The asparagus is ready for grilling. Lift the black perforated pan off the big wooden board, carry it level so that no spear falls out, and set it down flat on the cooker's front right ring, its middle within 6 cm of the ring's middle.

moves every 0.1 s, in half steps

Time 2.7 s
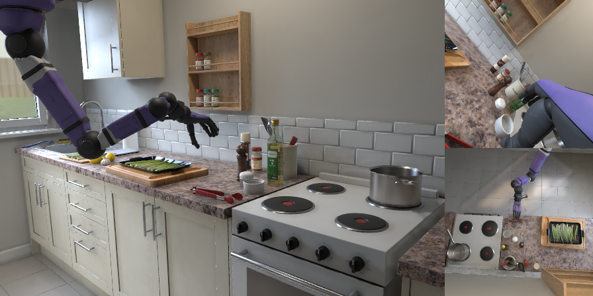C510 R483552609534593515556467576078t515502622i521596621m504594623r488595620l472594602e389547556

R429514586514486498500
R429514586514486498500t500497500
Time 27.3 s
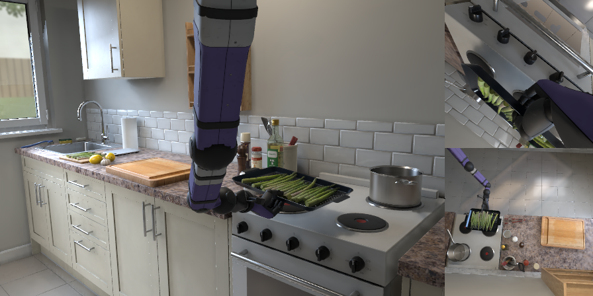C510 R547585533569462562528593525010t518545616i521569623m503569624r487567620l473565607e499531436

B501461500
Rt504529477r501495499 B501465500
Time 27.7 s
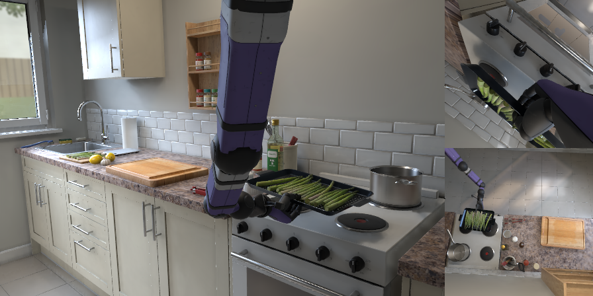C510 R559585520569462562528593525010t518545616i521569623m503569624r488567621l473565607e510531426

B500480500
B500484500
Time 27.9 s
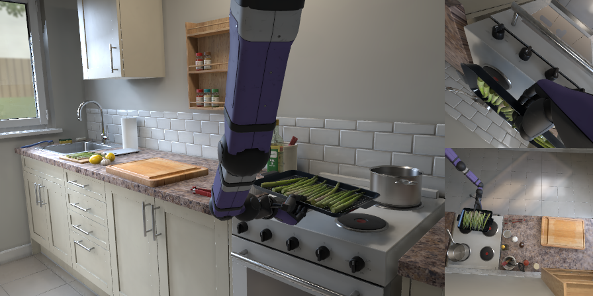C510 R563585517569462562528593525010t518545616i521569623m503569624r488567621l473565607e513531423

B500490500
B500495500
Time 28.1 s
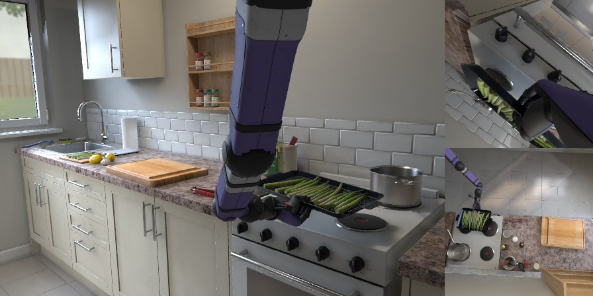C510 R564586516569462562528593525010t518545616i521569623m503569624r488567621l473565607e515531421

R500494503504500499500
hold
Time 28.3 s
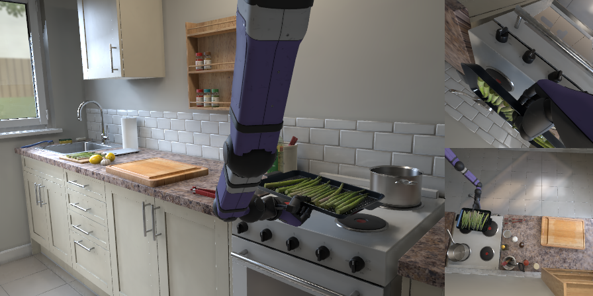C510 R564585516569463562528593525010t518545616i521569623m503569624r488567621l473565607e515531421

hold
hold
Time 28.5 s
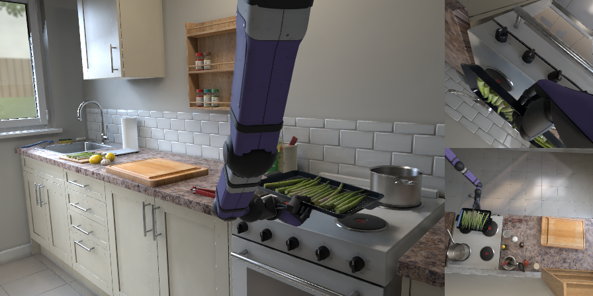C510 R564586516569463562527593525010t518545616i521569623m503569624r488567621l473565607e515531421

R508498501
R517500498503502497500
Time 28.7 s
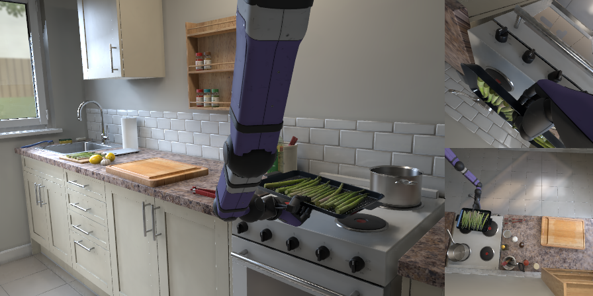C510 R565586516569463562527593525010t518545616i521569622m503569624r488567621l473565607e515531421

R536504493502502499500
R550506488501504502500
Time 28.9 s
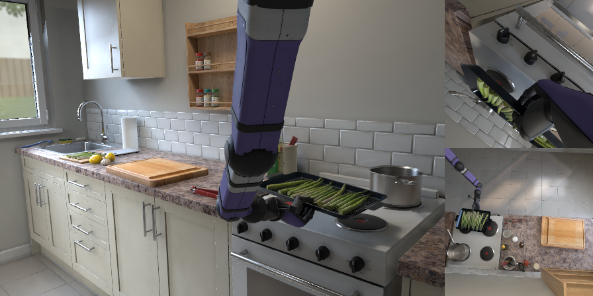C510 R568587515570463562527593524010t518545616i521569622m503569624r488567621l473565607e517531421

R562510486500504503500
R562506489500504503500
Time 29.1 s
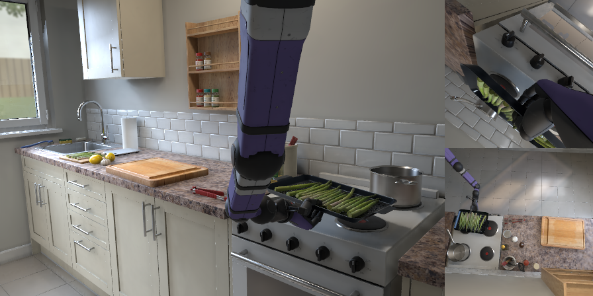C510 R574588513571466561526594523010t518545616i521569622m503569624r488567621l473565607e520532419

R563506488498504504500
R562506486498504504500
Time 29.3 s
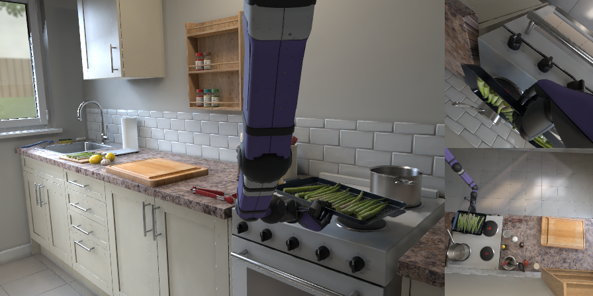C510 R579589512573467560525595521010t518545616i521569622m503569624r488567621l473565607e522533417

R558506487497504505500
R553506488495504510500
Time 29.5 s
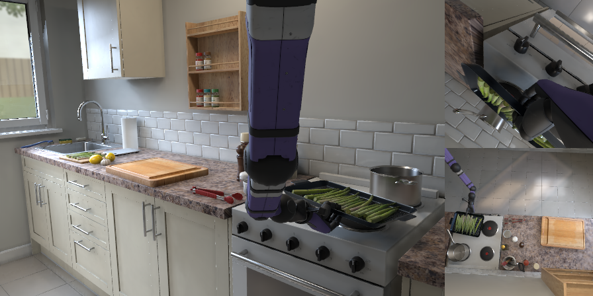C510 R587591510575472560522596518010t518545616i521569622m503569624r488567621l473565607e525534415

R543508492492502515500
R534510494490502516500
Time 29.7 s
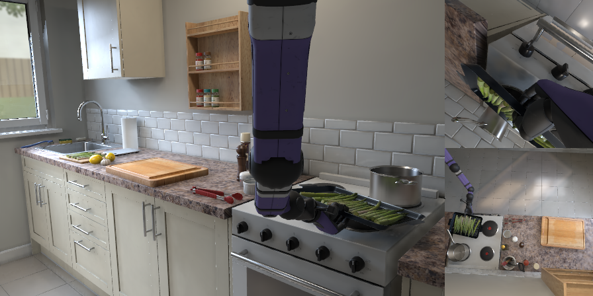C510 R591592509577477560518597515010t518545616i521569622m503569624r488567621l473565607e527535413

R523510496487500519500
R513506500487500519500
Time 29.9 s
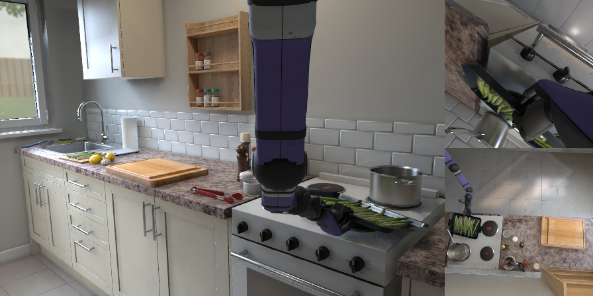C510 R594594509578488561509599508009t518545616i521569622m503569624r488567621l473565607e528535411

R506502500487500519500
R501500502487500519500
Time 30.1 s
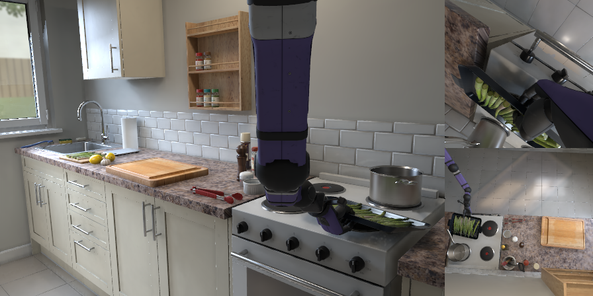C510 R595595509579495561504600503009t517545616i521568622m503568624r488568621l473565607e529535411

R501500502486500517500i499483496r500494499l500499500
R500500500492500512500
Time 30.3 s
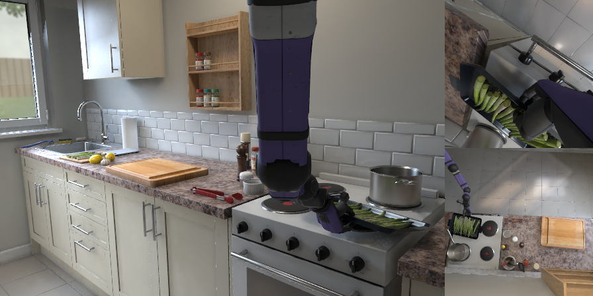C510 R595596509579504561497600498008t517546615i521568622m503568624r488568621l473566608e530535411

R500498500
R500498500501500502500r500493498
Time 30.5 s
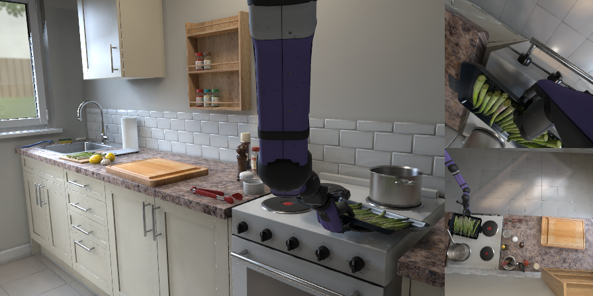C510 R595596508579509561493600494007t517547614i520569623m503568624r488568621l473566608e530535411

Ri500482495
hold
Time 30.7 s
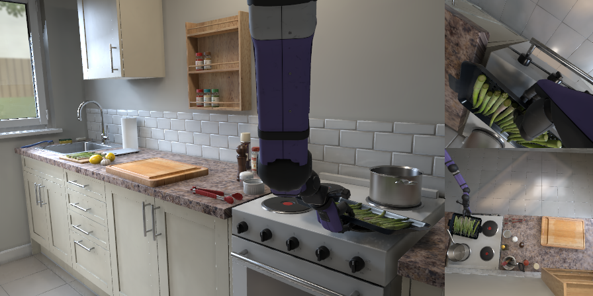C510 R595596509579509561493600494007t517547614i520569623m503568624r488568621l473566608e530535411

Rr500494499
hold
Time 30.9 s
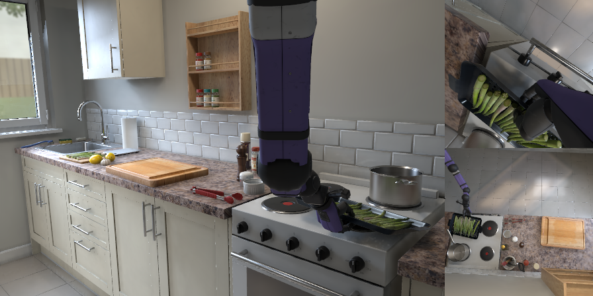C510 R595596509579509561493600494007t517547614i521569623m503568624r488568621l473566608e530535411

hold
Rr501493498
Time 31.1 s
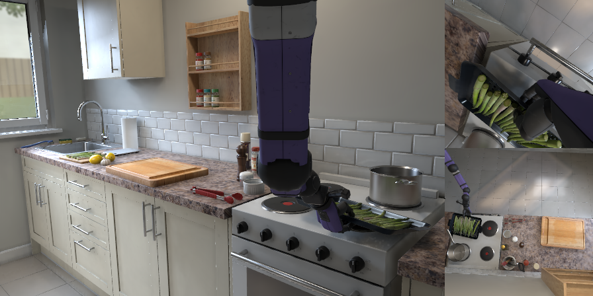C510 R595596509579509561493600494007t517547614i521569623m503568624r487568621l473566608e530535411

hold
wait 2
Rr500494499
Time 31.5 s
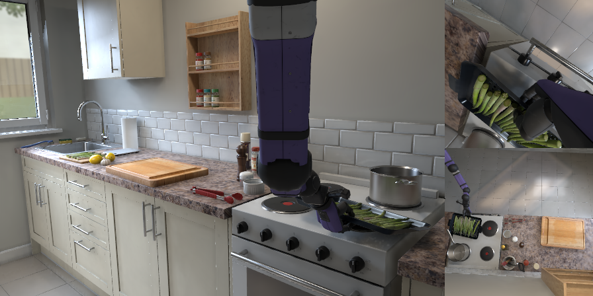C510 R595596509579509561493600494007t517547614i521569623m503568624r488568621l473566608e530535411

hold
hold
Rr500493498
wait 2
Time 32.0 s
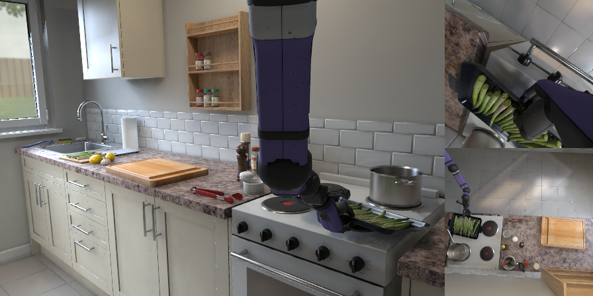C510 R595596509579509561493600494007t517547614i521569623m503568624r487568621l473566608e530535411

hold
hold
hold
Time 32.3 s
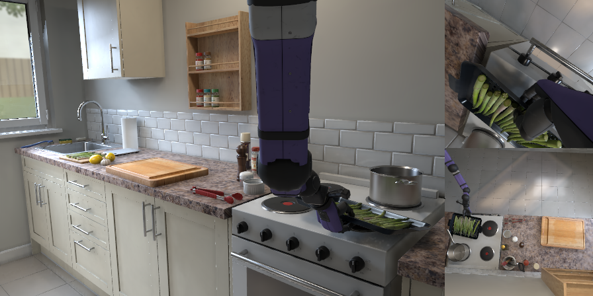C510 R595596509579509561493600494007t517547614i521569623m503568624r487568621l472566608e530535411

Rl500498500
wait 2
Rl500497500
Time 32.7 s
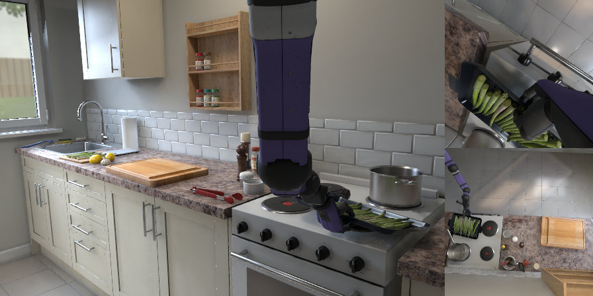C510 R595596509579509561493600494007t517547614i521569623m503568624r487568621l472566608e530535411

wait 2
Rl500496500
Rr501493498
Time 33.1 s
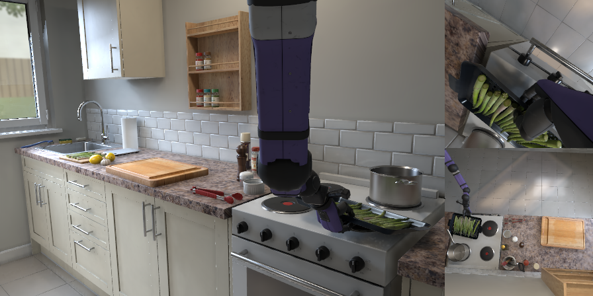C510 R595596509579509561493600494007t517547614i521569623m503568624r487568621l472566608e530535411

Rl501495499
hold
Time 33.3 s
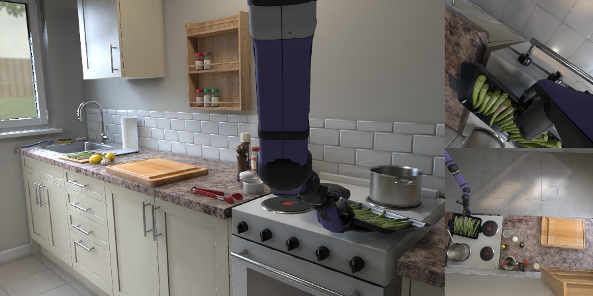C510 R595596509579509561493600494007t517547614i521568623m503568624r487568621l472565608e530535411

Rr501494499
Rl501498500
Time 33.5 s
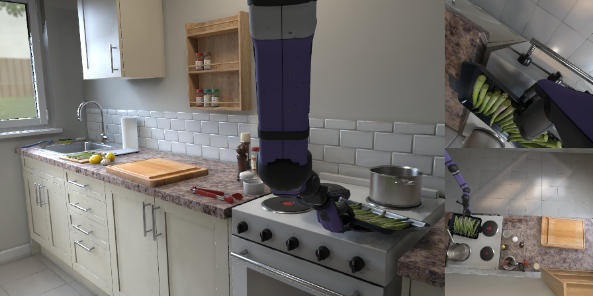C510 R595596509579509561493600494007t517547614i521568623m503568624r488568621l472565608e530535411

hold
Rr500493498
Rl500496500
hold
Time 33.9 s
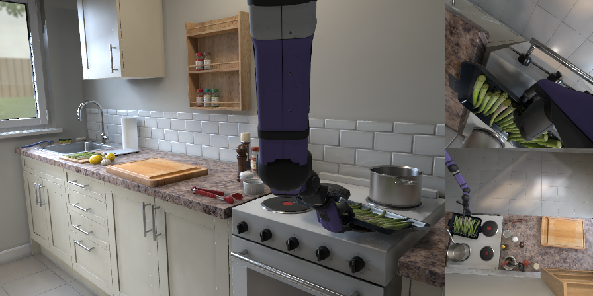C510 R595596509579509561493600494007t517547614i521568623m503568624r488568621l472566608e530535411

Rt504523484i500486497m501483493r500494499
R499498498501500504500t501509495i500495499m501492498r500498500l500499500
R499496498501500510500t500499500i500501500m500501500r500501500l500501500
